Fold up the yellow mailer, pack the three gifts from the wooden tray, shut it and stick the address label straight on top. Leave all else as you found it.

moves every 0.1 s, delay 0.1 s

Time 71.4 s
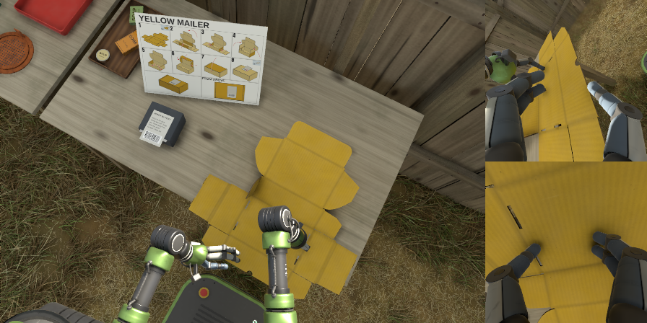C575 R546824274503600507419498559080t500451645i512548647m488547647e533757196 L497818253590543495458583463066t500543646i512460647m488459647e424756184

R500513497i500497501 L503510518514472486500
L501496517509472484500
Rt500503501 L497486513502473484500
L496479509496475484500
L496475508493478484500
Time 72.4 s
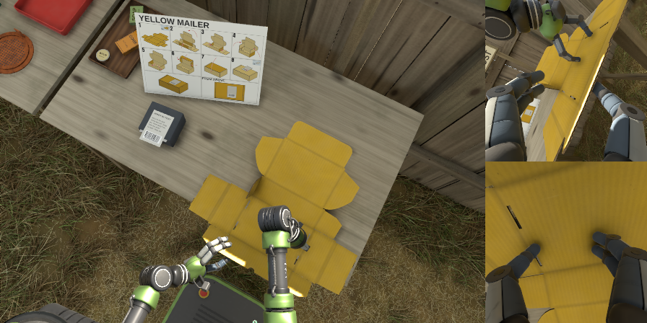C575 R546824275503600507419499559080t500451645i512548646m488547647e533757196 L496809264583511555518588456071t500548646i512460647m488459647e417749170

L514484528505490492500t500490499
L515490529507492495500
L516495529509494498500t500491500
L516500527510495501500t500491500
L516504524511496503500
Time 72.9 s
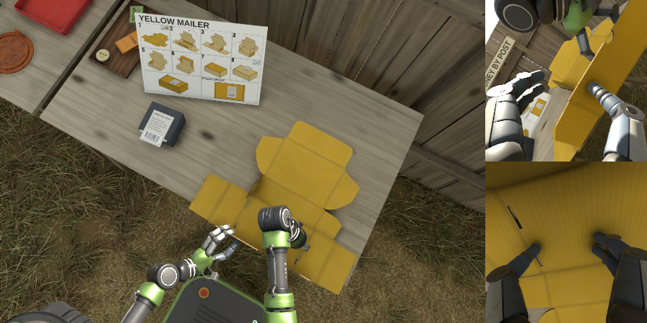C575 R546824275503600507419499559080t500451645i512548646m488547647e533757196 L500804274576500565530588464065t500541645i512460647m488459647e414752178

L514507520510497504500
L512508516508498504500t500498501
Rt500503501 L509506511506499504500t500501501
Lt500503501
Ri500496502 Lt500504501
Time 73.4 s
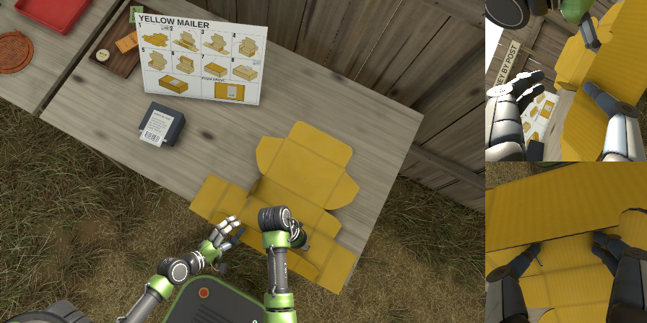C575 R546824275503600507419499559080t500451645i512548646m488547647e533757196 L504806280574497568528593475059t500535645i512460647m488459647e414754184

Lt500505501
Lt500506501
Lt500506500
Lt500507500
Rt500504501 L502501500499501501500t500507500
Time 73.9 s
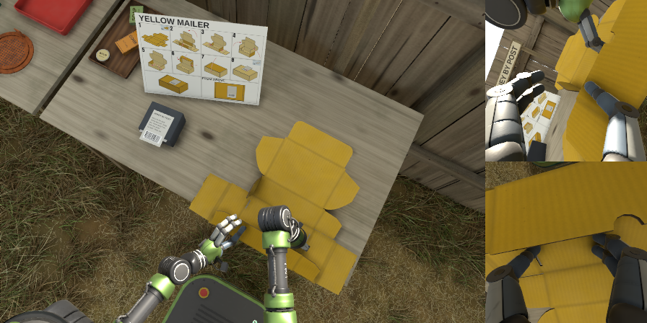C575 R546824275503600507419498559080t500451646i512547647m488547647e533757196 L504806281573496568527593476061t500538646i512460647m488459647e414754184

R500512496500499500500i500497501 L497497498496505507500t500507500
R500510496501499499500 L490494495492509514500t500507500
R500509496 L481493492492514525500
R500507496 L474496490495517534500t500505500
R499506496 L470503492501521543500
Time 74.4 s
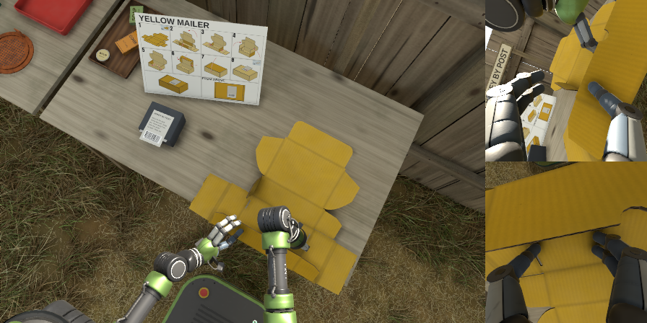C575 R546824274504600508419498559079t500452646i512548647m488547647e533757195 L502805279578509562514594469067t500544646i512460647m488459647e416753180

R499505497501499500500 L469509495507526549500t500501500
R499505497 L472513500512530550500t500499499
R499505497501500500500t500502500 L478514503517534548500t500498499
Ri500495500 L492509508522535541500t500497500
L506504512526536533500t500497500
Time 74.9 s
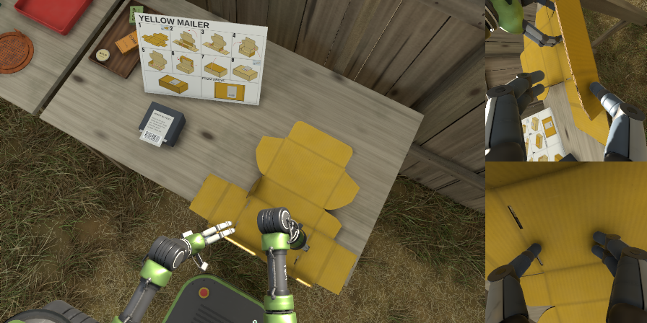C575 R546824274504600509419498559079t500452646i512548647m488547647e533758194 L491809276574557534442581490069t500545645i512460647m488459647e419756185

L517500513526533525500
Rt500502500 L524498511525528518500t500498500
L528495506521522511500t500498501
L531492498515516505500t500497501
L531490489508510499500
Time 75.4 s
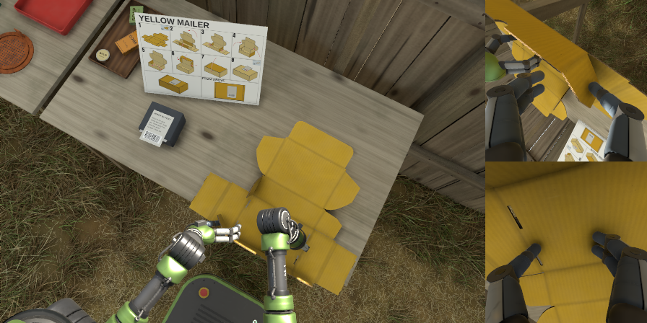C575 R546824274504599509420498559079t500452646i512547647m488547647e533758194 L497810280567569527427557537067t500544645i512460647m488459647e417758193

L530489481501504494500t500497500
Rt500502500 L527491475494499491500
L522495471489494490500
L517500470485491491500
L512505471484491493500t500497499
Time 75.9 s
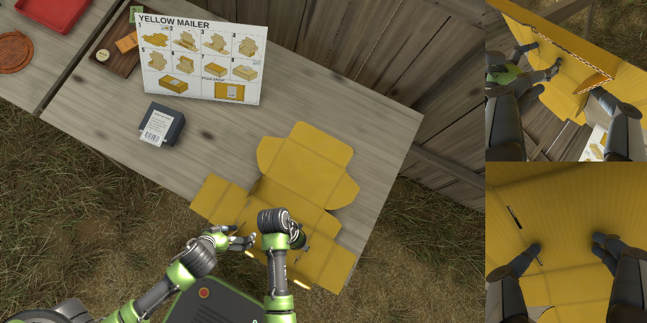C575 R546824274504599509420498559079t500451645i512547647m488547647e533758194 L508806274573564524433561542066t500542646i512460647m488459647e414758197

Ri500497500 L507509474486492497500
R499504497 L504511479490495500500
L502508486494497501500
L501505492t500501500
hold
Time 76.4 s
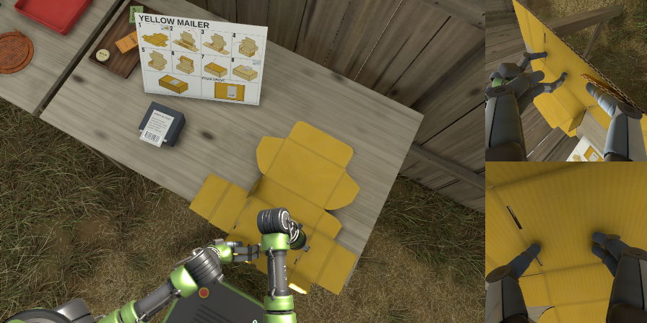C575 R546824274504599509419498559079t500451645i512547646m488547647e533758194 L511809264574564521432570524063t500540645i512460647m488459647e412758199

Rt500502501 Lt500502501
hold
hold
R500505497i500498501 L498490508493503493500t500491500i500508500m500508500
R500507497 L495479517487507487500t500488500i500512500m500512500
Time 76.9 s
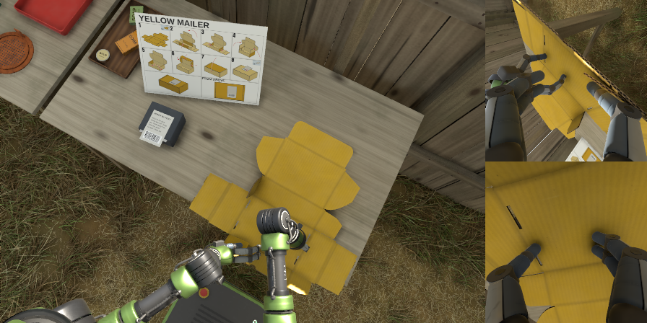C575 R546824274505599509419498559079t500451646i512547646m488547647e533758194 L511809263573565521432570523065t500541646i512460647m488459647e412758199

R500508497 L490472526486511482500t500488500i500512500m500512500
R500509497 L483472530488513482500t500487500i500512500m500512500
Ri500499500 L468481533494513487500t500498500i500504500m500505500
L454494535499511493500t500492498i500506499m500506499
Rt500501500 L445511529497505495500t500483494i500513496m500513496
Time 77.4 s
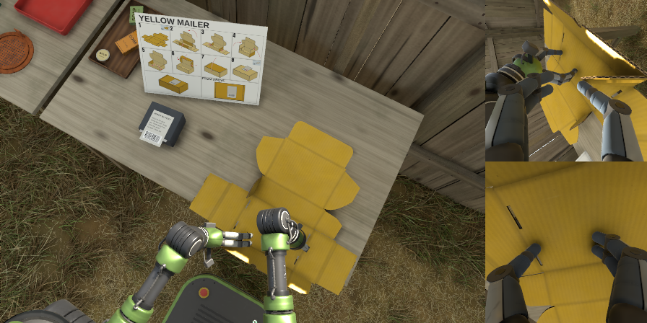C575 R546824274505599509419498559079t500452646i512547646m488547647e533758194 L505800273587550499451585519035t500526646i512474647m488474647e427760194

L444527522491498495500t500496500i500503500m500504500
R500509497500500501500 L447540512487491492500t500501501
Ri500499501 L450549506485487491500t500496499i500504499m500505499
L454555501486484491500t500503501i500501501m500500501
L457558498488483492500t500496499i500503499m500504499
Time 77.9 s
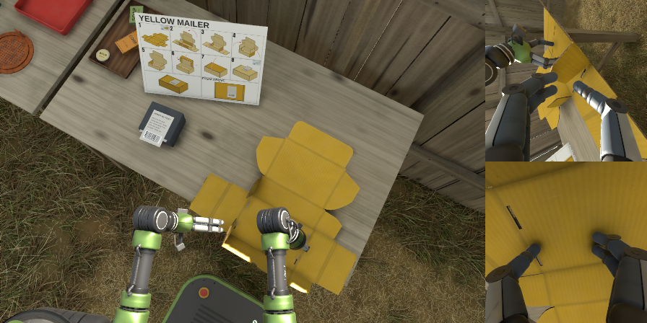C575 R546824274505600509419499559079t500451645i512547646m488547647e533758195 L483813281591541499459591505018t500516644i512481645m488482646e436761196

Ri500499502 L462559496492483494500t500505502i500498501m500498501
L467557497495484495500
L475551500497484496500
Ri500500502 L483543505497483496500
L497529513495481494500
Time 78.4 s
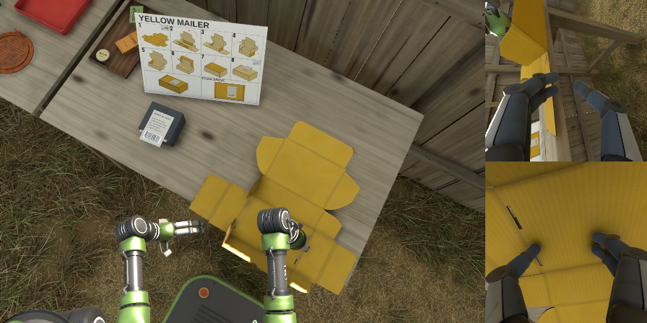C575 R546824274504600509419498559079t500451645i512547647m488547647e533758194 L470833281593533514469594489022t500520645i512481646m488481646e440761199

Ri500500501 L509516520494480492500m500499500
L516500524494482491500
Rt500501501 L519488522494486492500
Ri500501501 L516475516495491494500
L514465509496496495500
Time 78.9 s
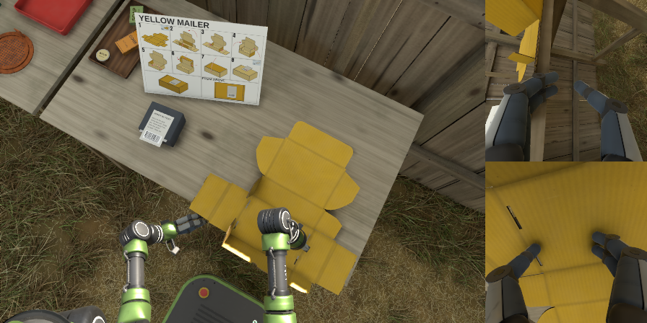C575 R546824274504600509419498559079t500451645i512547647m488547647e533758194 L472839288591525535483596476023t500521645i512480646m488480646e439762202

L514457503497501496500
L517454499497505497500i500499501
L523456497498510500500i500498501
L528463494499514504500i500497501
Ri500502501 L533470493502517507500
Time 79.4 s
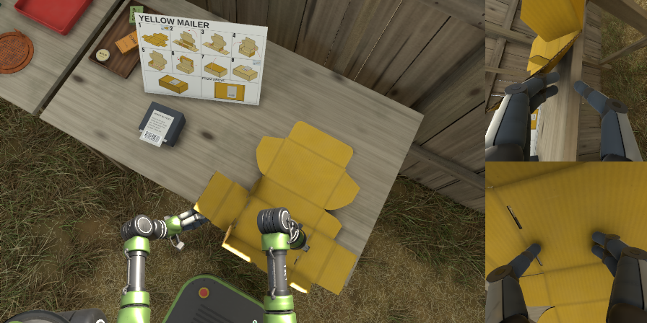C575 R546824274504600509419498559079t500451646i512547647m488547647e533758194 L478823290592522533487595471022t500521645i512482646m488481646e439761198

L536477493504520510500i500497501
L537484493506521513500
L534489491507522515500i500497501
L518491485506520517500
L500489479504519519500
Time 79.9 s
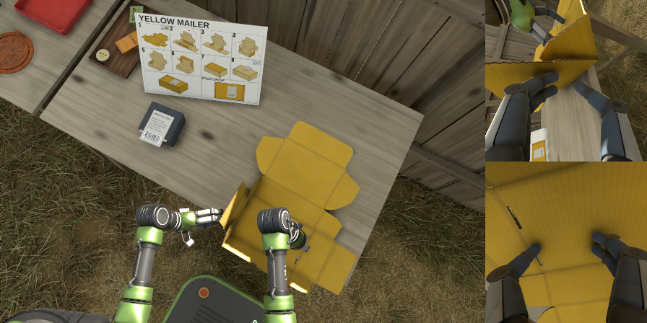C575 R546824274504600509419498559079t500451646i512547647m488547647e533758194 L492814286593537507465592484023t500521645i512480647m488480646e434762202

R499510497498500499500i500502501 L482485474502517520500
R499510497497500498500i500503500 L473480473502515520500
R499509497 L477479480502511518500
R500508497498500500500 L487481490503507517500
R500506497500500502500 L500485501505505516500i500501499
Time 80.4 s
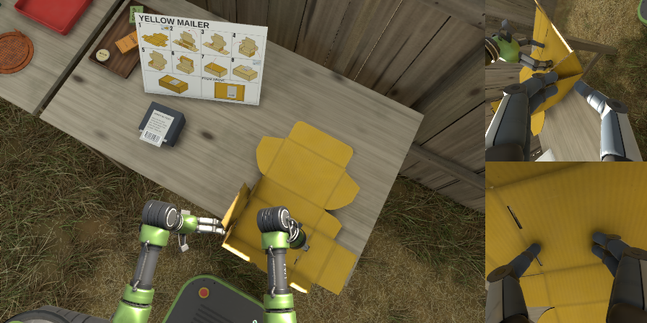C575 R546824274505600507419499559079t500451646i512547646m488547647e533757196 L486809277581558492442581496024t500521645i512479647m488481646e433761199

R500505496501500504500 L511487510508504515500
R501503496503500507500 L521489519511505514500
R502501495505501510500i500501501 L527491524513508514500
R503500495507501513500i500499500 L531493528515511515500m500498501
R503499494509501514500i500498500 L534494530517513516500
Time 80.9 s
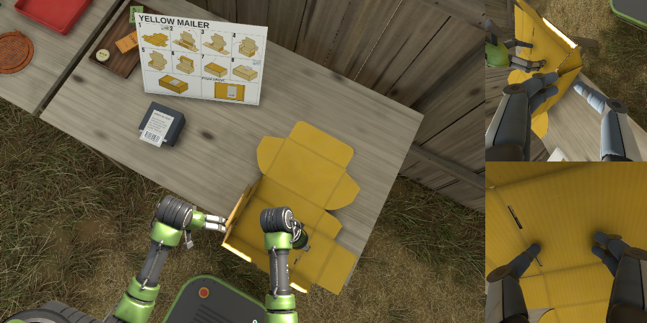C575 R546823274500600509420495559080t500451646i512550647m488547647e534758194 L490804281567574493426567509023t500521645i512480646m488481646e432762205

R503499494509500516500 L536495532517515518500
R503499494509500516500 L537496534517517520500i500500501
R503499494508500516500t500499500 L538497534515517522500
R502499495508500514500t500499500 L538498534513516523500
R502499495507500513500t500498500 L538497533509511525500
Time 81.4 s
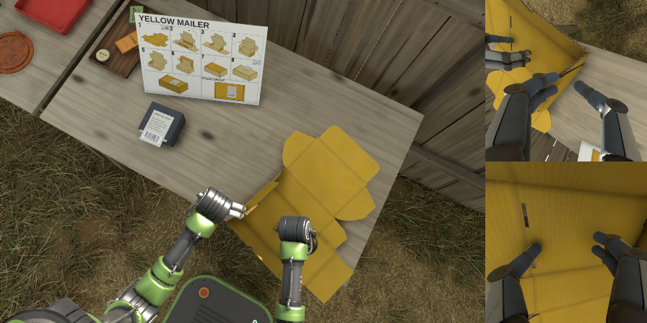C575 R548821274482597519423474558078t500453646i512548647m488547647e536760187 L503803294545589500417541538023t500521645i512480647m488480647e441762221

R501499495507500511500 L535496530506506525500
R500500496t500498500 L525496521503503519500i500499500
Rt500497500 L514498511502501511500
Li500498500
hold
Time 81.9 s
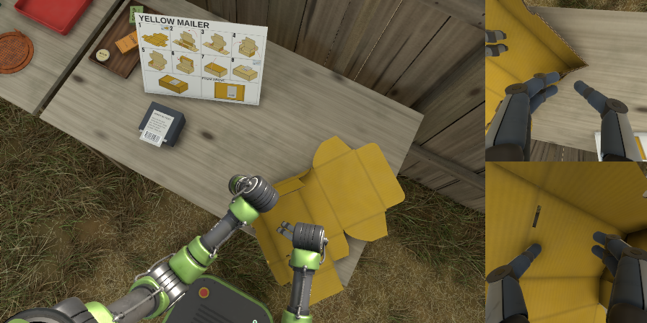C575 R549819273471592526426462556078t500453645i512548647m488547647e537761183 L514802306518598504414513549023t500521645i512482647m488480647e457758236

Li500497500
Rt500497501 Lm500499500
L499500499
L494498499
L488496497
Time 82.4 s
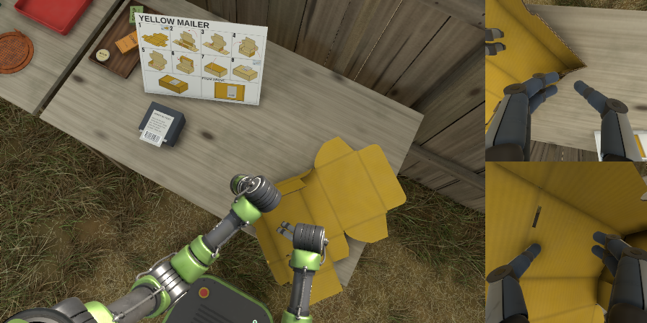C575 R548819273471592526426461555079t500452646i512548647m488547647e537761183 L514802306517598505414512549024t500521645i512480646m488480647e458758236

Rt500496500 L481494496
L476491494i500501500
L477488495
L482485496
Rt500496500 L489488497m500501500
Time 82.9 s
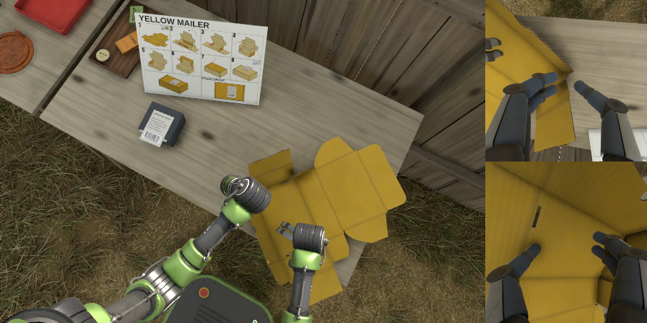C575 R548819273471592526426461555079t500452646i512548647m488547647e537761183 L507799304517598505414512549024t500521645i512480646m488479647e454760233

hold
hold
hold
hold
L504500502500502500500t500501500i500499500m500499500
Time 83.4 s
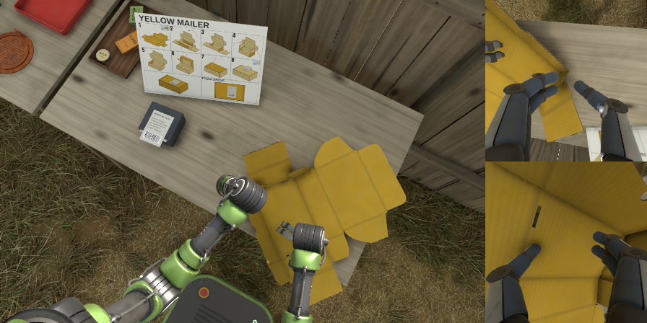C575 R548819273471592526426461555079t500452646i512548647m488547647e537761183 L505797304517599505414512549023t500521645i512480646m488480647e452760232

L525500513499511500500t500506500i500495500m500495500
L550500526498523500500
Rt500496500 L568500535498531500500t500504500
L575501538499535500500m500498500
L574502536501534500500
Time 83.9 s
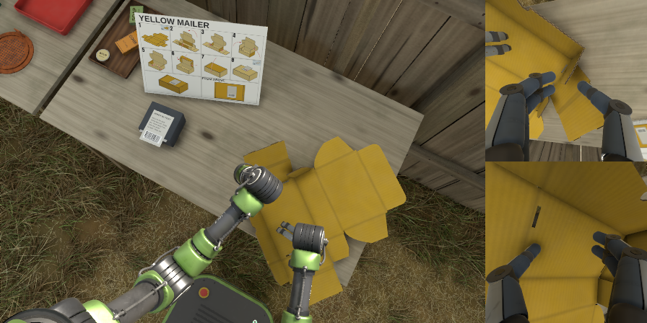C575 R548819273471592526426461555080t500452646i512548647m488547647e537761183 L519797312517599498428513568033t500526646i512476646m488476647e461756240

L570504533502532499500
L562507528502528498500
Rt500495500 L552511522502524498500
L536517513502516498500
L521523505
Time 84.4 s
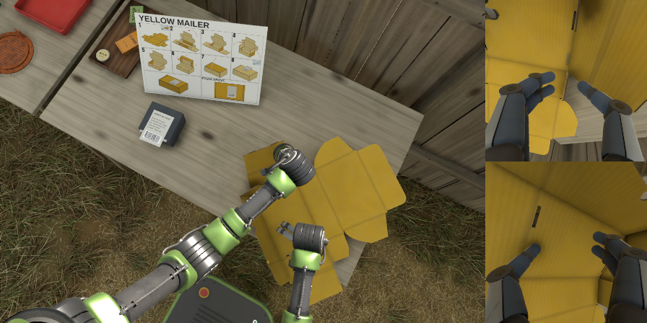C575 R548819273471592526426461556079t500452646i512548647m488547647e537761183 L545800324515599493460513591034t500526646i512475646m488475647e478744253

L510528500501503499500
L506529498
L504526498
L503521498
L502514498
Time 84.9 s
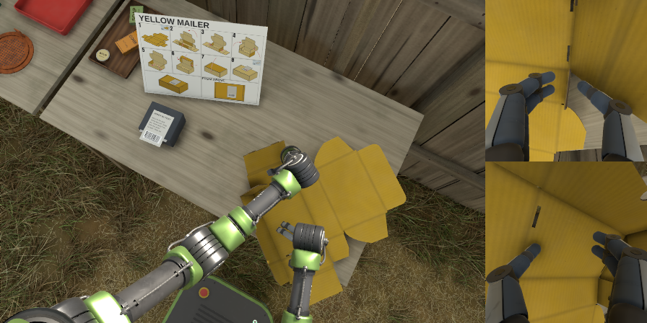C575 R548819273471592526426461556079t500452645i512548647m488547647e537761183 L550811325516598493465512593034t500526646i512475646m488475647e483740256

L501507498
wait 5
L499499500
Rt500494500
hold
L499499500
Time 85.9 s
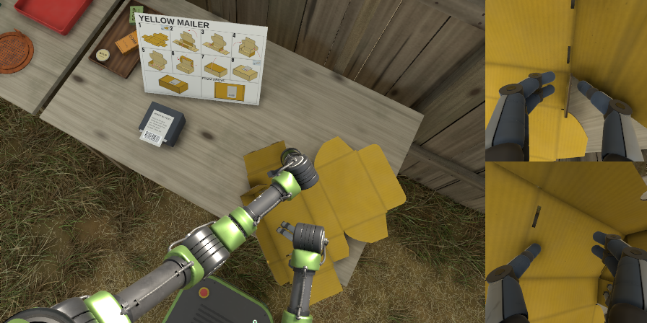C575 R548819273471592526426461556079t500452645i512548647m488547647e537761183 L550814325516598493465512593034t500526646i512475646m488475647e483740256

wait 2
Lt500495500i500505500m500506500
hold
Lt500495500m500506500
Lt500495500i500505500m500506500
Lt500495500i500504500m500506500
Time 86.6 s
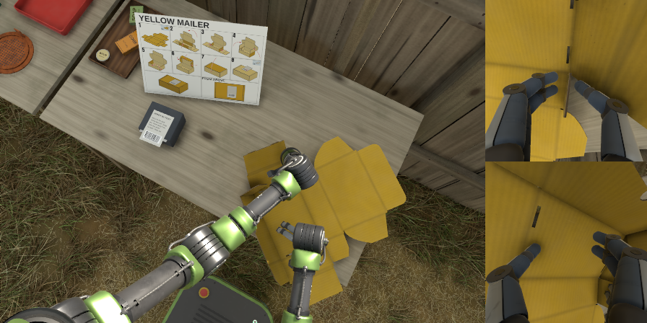C575 R548819273471592526426461556080t500451646i512548647m488547647e537761183 L550814325516598493465512593024t500521646i512480646m488481647e483740256

Lt500495500i500505500m500506500
Lt500495500i500505500m500506500
Lt500495500i500505500m500506500
Lt500495500i500505500m500506500
Lt500495500i500505500m500506500
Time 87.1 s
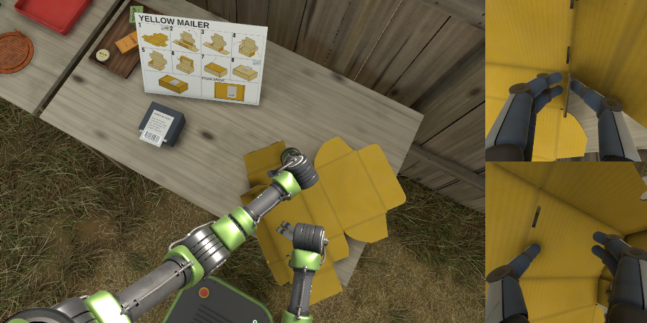C575 R548819273471592526426461556080t500451646i512548647m488547647e537761183 L550814325516598493465512593008t500514646i512487646m488489647e483740256

Lt500495500i500505500m500506499
Lt500495500i500505500
L496499499500499500500t500500499i500505500m500501499
L490499498500496500500t500498499i500501500m500503499
L481499496500491500500t500489495i500506497m500510496
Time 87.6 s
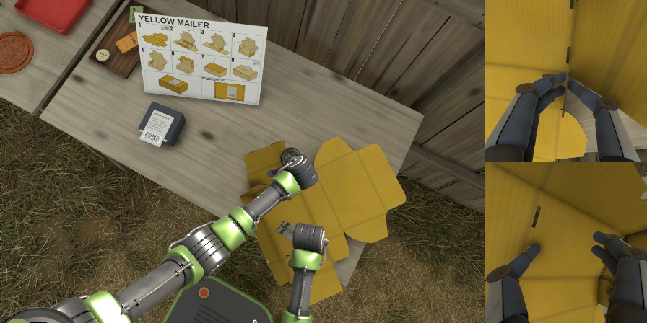C575 R548819273471592526426461556080t500451646i512548647m488547647e537761183 L549814325516598493464512593001t500511646i512493647m488493647e483740256

L471499493500486500500t500479489i500512493m500516492
L462499490500481500500t500475485i500517490m500521489
L455500486500477500500t500476486
L452500482500475500500t500477487m500521489
L452500478500474501500
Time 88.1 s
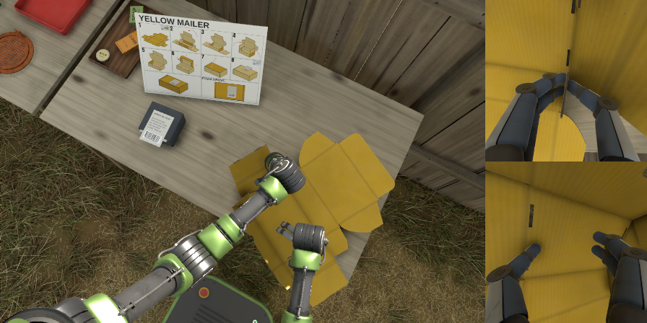C575 R548819273471592526427461556079t500452646i512548647m488547647e537761183 L535814321518598498442512580000t500507644i512494645m488493647e472749249

L455499475500475501500
L458499473500476501500
L463499474500479500500
Rt500493500 L470499476500482500500
L477500481499486500500
